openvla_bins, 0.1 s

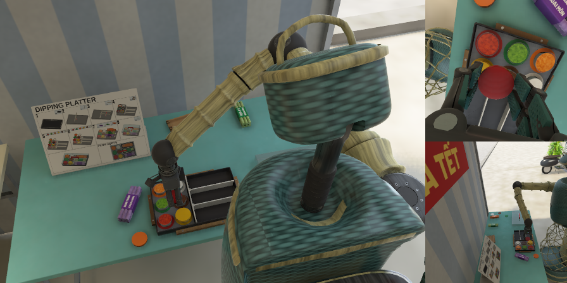R -140 192 1332, 4 67 74, -23 -72 66, 54. Base. Camera 2039, -3 -67 -74

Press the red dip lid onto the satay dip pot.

122 140 129 128 128 128 102 128 128 128
